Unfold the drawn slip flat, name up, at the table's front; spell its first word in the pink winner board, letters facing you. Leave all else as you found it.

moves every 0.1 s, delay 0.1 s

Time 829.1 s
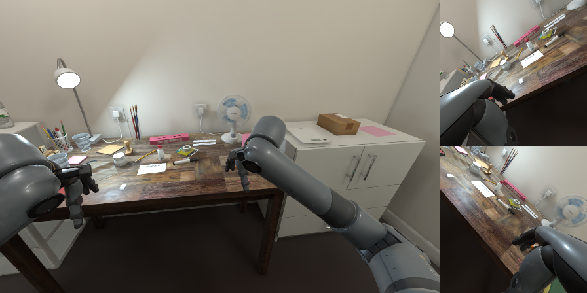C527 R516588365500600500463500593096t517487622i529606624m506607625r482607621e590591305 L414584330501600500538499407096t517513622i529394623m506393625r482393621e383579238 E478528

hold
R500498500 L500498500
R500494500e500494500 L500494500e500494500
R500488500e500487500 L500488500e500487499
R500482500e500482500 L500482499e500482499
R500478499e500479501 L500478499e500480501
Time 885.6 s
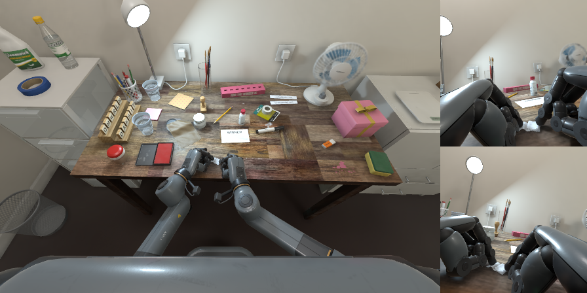C555 R505654338457570557521446581000t524543581i524547624m506544575r487540567e586615236 L492655344563564545505554416000t524456581i523459621m506456575r487460567e438620221 E500555

hold
hold
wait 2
R500499500
hold
R500499501
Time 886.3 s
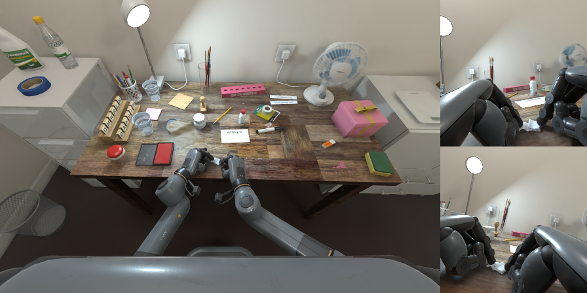C555 R505654338457570557521446581000t524543581i524547624m506544575r487540567e586615236 L492655344563564545505554416000t524456581i523458621m506456575r487460567e438620221 E500555

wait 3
R500500500
hold
R501501500
R501501500
hold
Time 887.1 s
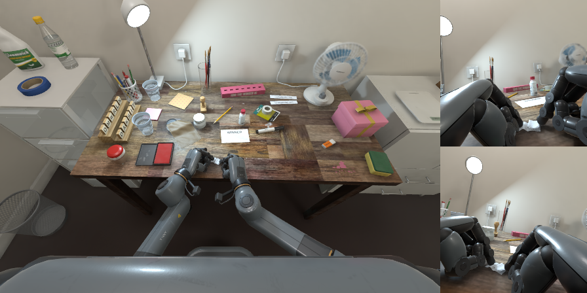C555 R505654338457570557521446581000t524543581i524547624m506544575r487540567e587615236 L492655344563564545505554416000t524456581i523459621m506456575r487460567e438620221 E500555

hold
R500501500
hold
R500502500
hold
R501501500
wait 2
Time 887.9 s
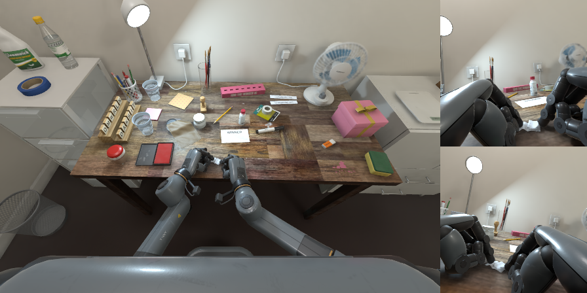C555 R506655338457570557521446581000t524543581i524547624m506544575r487540567e587615236 L492655344563564545505554416000t524456581i523459621m506456575r487460567e438620221 E500555

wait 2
R499499501
R499498501
R499497501
R498497501
R497497502
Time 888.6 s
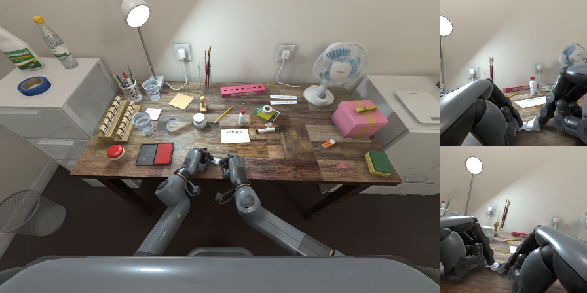C555 R505653338457570557521446581000t524543581i524547624m506544575r487540567e587615236 L491655344563564545505554416000t524456581i523459621m506456575r487460567e438620221 E500555

R497497502
R497497502
R497498502
R497499502
R497500502
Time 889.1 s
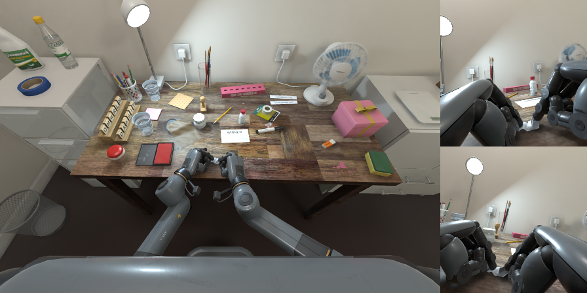C555 R504652339457570557521446581000t524543581i524547624m506544575r487540567e585616236 L492655344563564545505554416000t524456581i523459621m506456575r487460567e438620221 E500555

R497500502
R497500502
hold
hold
R500501500
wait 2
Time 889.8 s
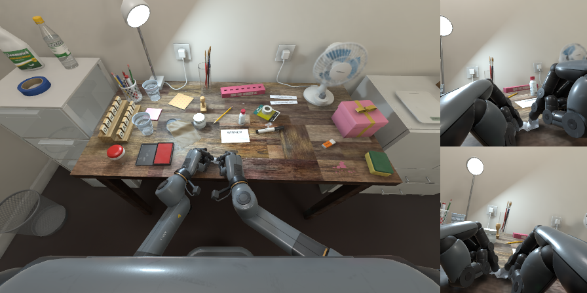C555 R502652340457569557521446581000t524543581i524547624m506544575r487540567e584616237 L492655344563564545505554416000t524456581i523459621m506456575r487460567e438620221 E500555

hold
R500502501
R499503501
R498503501
R499503501
R499503501
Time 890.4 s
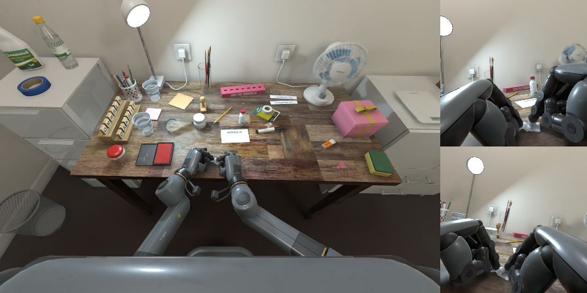C555 R502653340457569557521446581000t524543581i524547624m506544575r487540567e584616237 L492655344563564545505554416000t524456581i523458621m506456575r487460567e438620221 E500555

R499503501
R499503501
R499502501
hold
hold
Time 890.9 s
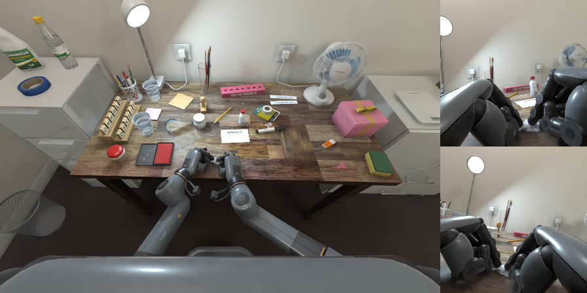C555 R502654340457570557521446581000t524543581i524547624m506544575r487540567e583616238 L491655344563564545505554416000t524456581i523459621m506456575r487460567e438620221 E500555

hold
R500499500
R501498500
R502497500
R502496499e504498500
R503494498
R504492498
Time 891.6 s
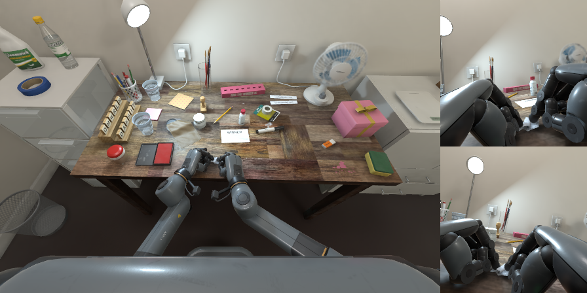C555 R503652340457569557521446581000t524543581i524547624m506544575r487540567e585616237 L492655344563564545505554416000t524456581i523459621m506456575r487460567e438620221 E500555

R506492497
R507491497
R505494498
hold
hold
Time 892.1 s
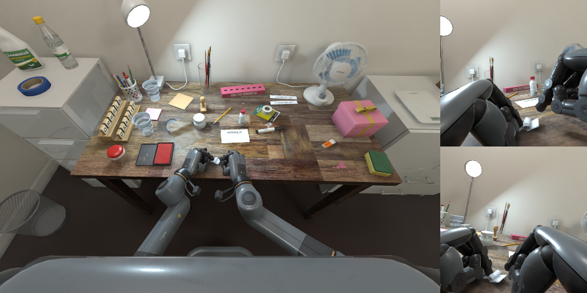C555 R505649338457570557520446581000t524543581i524547624m506544575r487540567e587615235 L491655344563564545505554416000t524456581i523459621m506456575r487460567e438620221 E500555

R496503505
R492504510
R490504512
R491504511
R492504510
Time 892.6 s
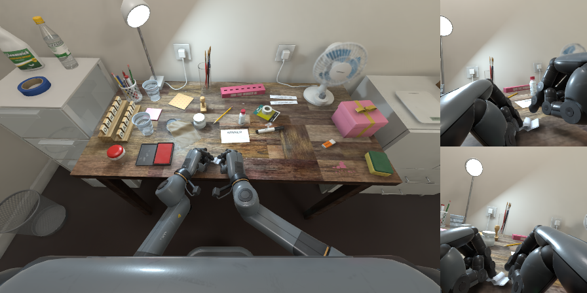C555 R502650342457570557521446581000t524543581i524547624m506544575r487540567e583616239 L492655344563564545505554416000t524456581i523459621m506456575r487460567e438620221 E500555

R493504508
R494504505
R496505503
R497505502
R499506501
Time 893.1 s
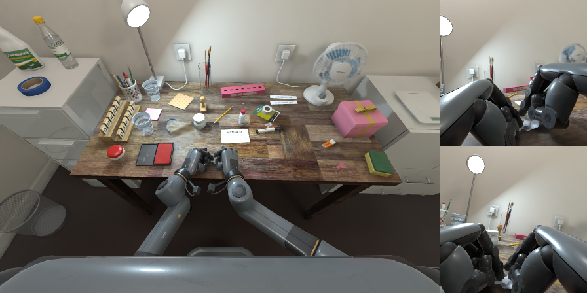C555 R499653345457570557521446581000t524543581i524547624m506544575r487540567e580617242 L492655344563564545505554416000t524456581i523459621m506456575r487460567e438620221 E500555

hold
R501501499
R502500498
R502499498
R502497497
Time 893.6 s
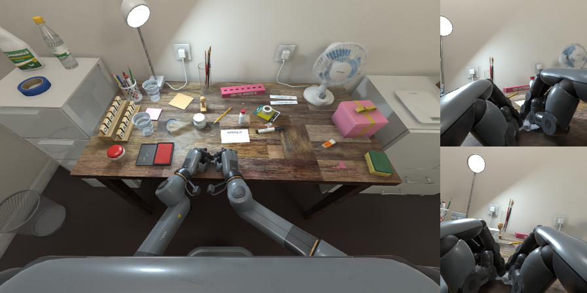C555 R499654345457570557521446581000t524543581i524547624m506544575r487540567e581617241 L492655344563564545505554416000t524456581i523459621m506456575r487460567e438620221 E500555

R503496497
R503497497
R502497498
R501499499
hold
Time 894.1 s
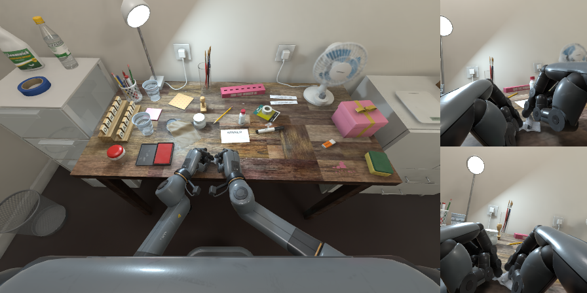C555 R501652343457569557521446581000t524543581i524547624m506544575r487540567e582617240 L491655344563564545505554416000t524456581i523459621m506456575r487460567e438620221 E500555

hold
R500500500
hold
R501500499
R502500498
R503500497
R503501496
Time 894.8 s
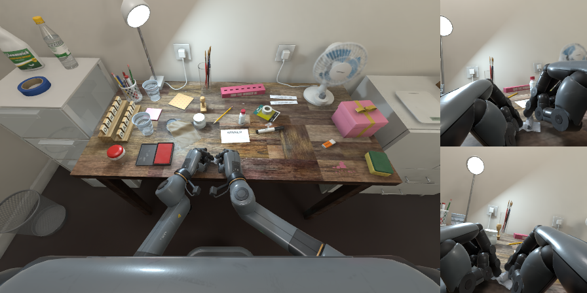C555 R501652342457570557521446581000t524543581i524547624m506544575r487540567e583617239 L492655344563564545505554416000t524456581i523459621m506456575r487460567e438620221 E500555

R502502496
R502502497
R502503497
R502504497
R501504498
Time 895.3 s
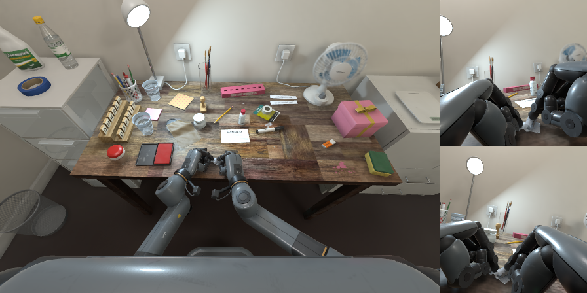C555 R503653340457570557521446581000t524543581i524547624m506544575r487540567e584616237 L492655344563564545505554416000t524456581i523459621m506456575r487460567e438620221 E500555

R501504499
R500504500
R500504500
hold
hold
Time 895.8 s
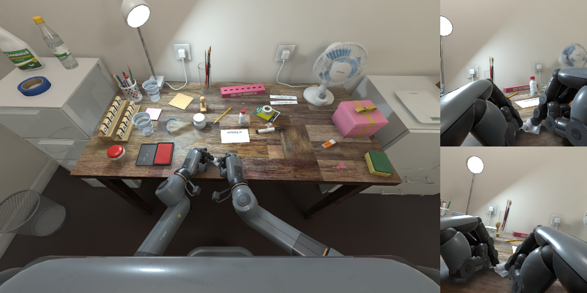C555 R503655340457569557521446581000t524543581i524548624m506544575r487540567e585616237 L492655344563564545505554416000t524456581i523459621m506456575r487460567e438620221 E500555

R500501502
R501501504
R501501505
R501501505
R501501504
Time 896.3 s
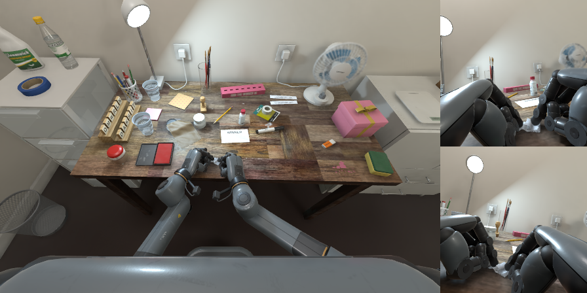C555 R503655341457569557521446581000t524543581i524547624m506544575r487540567e584616238 L491655344563564545505554416000t524456581i523459621m506456575r487460567e438620221 E500555

R501501505
R500501505
R500501504
R500501503
hold
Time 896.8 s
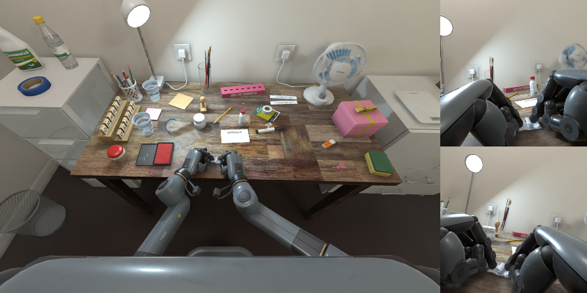C555 R504655343457569557521446581000t524543581i524547624m506544575r487540567e584616240 L492655344563564545505554416000t524456581i523459621m506456575r487460567e438620221 E500555

hold
hold
R500499500
R501498500
R501496501
R499495501
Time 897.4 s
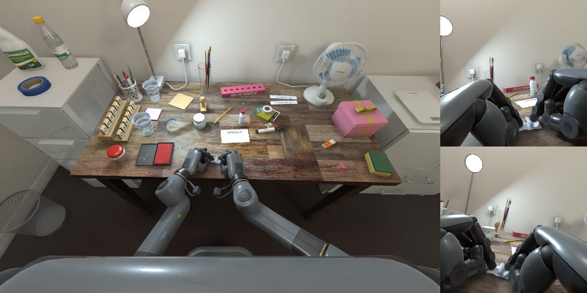C555 R504654343457570557521446581000t524543581i524547624m506544575r487540567e584616239 L492655344563564545505554416000t524456581i523459621m506456575r487460567e438620221 E500555

R498494501
R498494501e501500502
R498494501
R497494502
R495496503
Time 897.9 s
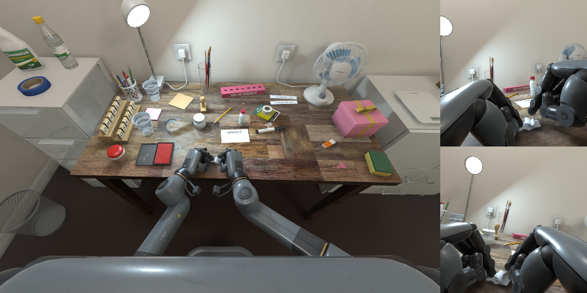C555 R503650343457570557521446582000t524543581i524547624m506544575r487540567e584616239 L491655344563564545505554416000t524456581i523459621m506456575r487460567e438620221 E500555

R494497504
hold
hold
hold
R496502503
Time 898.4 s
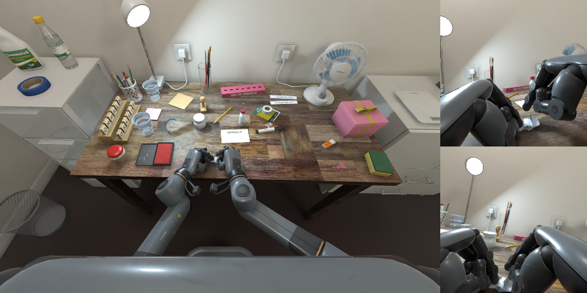C555 R501649344457570557521446581000t524543581i524547624m506544575r487540567e583617240 L492655344563564545505554416000t524456581i523459621m506456575r487460567e438620221 E500555

R492504504
R491506504
R494507502
R497507501
R499508501
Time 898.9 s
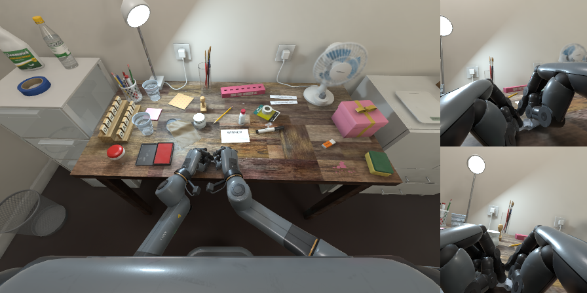C555 R498653346457570557521446581000t524543581i524547624m506544575r487540567e580618242 L492655344563564545505554416000t524456581i523459621m506456575r487460567e438620221 E500555

R500505500
R502502499
R503500499
R502499499
R502498499
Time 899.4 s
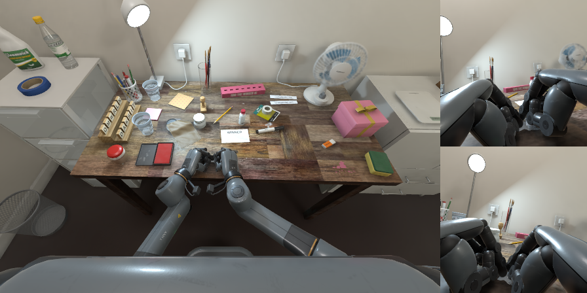C555 R499654345457570557521446581000t524543581i524547624m506544575r487540567e580617242 L491655344563564545505554416000t524456581i523459621m506456575r487460567e438620221 E500555

R502497500
R502497500
R502497499
hold
R501500500
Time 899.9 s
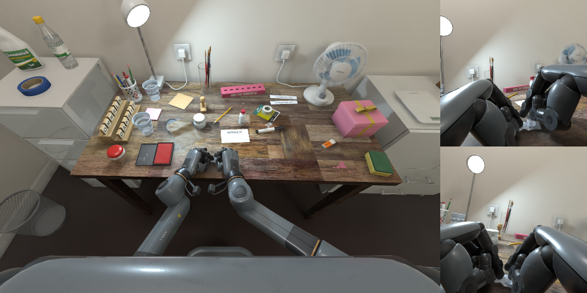C555 R500652345457570557521446581000t524543581i524547624m506544575r487540567e581617241 L492655344563564545505554416000t524456581i523459621m506456575r487460567e438620221 E500555

hold
hold
R502499500
R504499500
R505500500
R505500499
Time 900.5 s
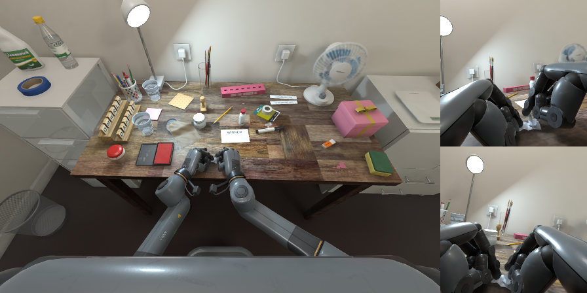C555 R501652344457570557521446581000t524543581i524547624m506544575r487540567e583617241 L491655344563564545505554416000t524456581i523459621m506456575r487460567e438620221 E500555

R504501499
R503503499
R503504499
R503504500
R502504500
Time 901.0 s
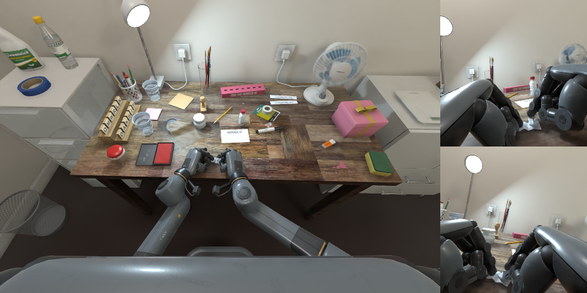C555 R504653344457570557521446581000t524543581i524547624m506544575r487540567e584616240 L491655344563564545505554416000t524456581i523459621m506456575r487460567e438620221 E500555

R501503500
hold
hold
hold
R500499501
R499498501
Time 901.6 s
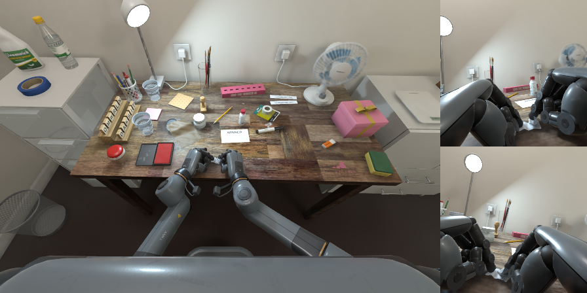C555 R504654344457570557521446581000t524543581i524547624m506544575r487540567e584616240 L492655344563564545505554416000t524456581i523459621m506456575r487460567e438620221 E500555

R498496501
R498495501
R499495501
R499495500
R500495500
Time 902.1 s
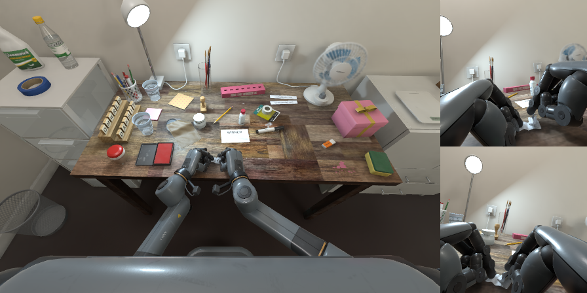C555 R503651344457570557521446581000t524543581i524547624m506544575r487540567e584616240 L492655344563564545505554416000t524456581i523459621m506456575r487460567e438620221 E500555

R502494499
R506494497
R508495496
R505497498
hold
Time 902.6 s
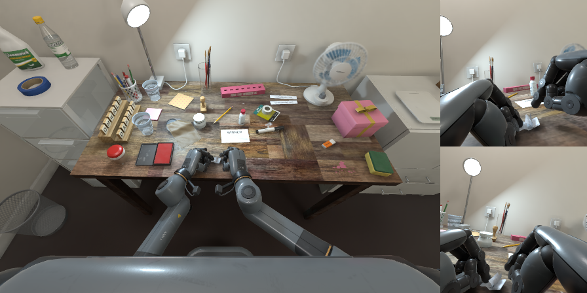C555 R505648343457570557521446581000t524543581i524547624m506544575r487540567e586615237 L491655344563564545505554416000t524456581i523459621m506456575r487460567e438620221 E500555

hold
R494501500
R488502501
R486503502
R487504503e492503508
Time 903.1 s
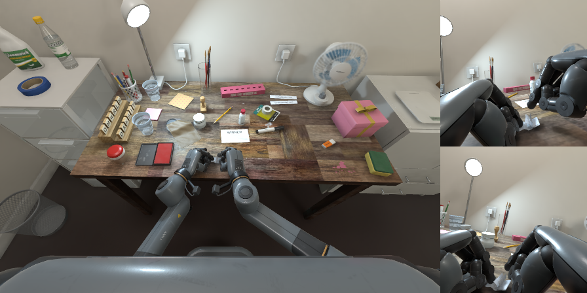C555 R501649343457570557521446581000t524543581i524547624m506544575r487540567e583617238 L492655344563564545505554416000t524456581i523459621m506456575r487460567e438620221 E500555

R491504503
R494505503
R497506501
R499505500
R501503500
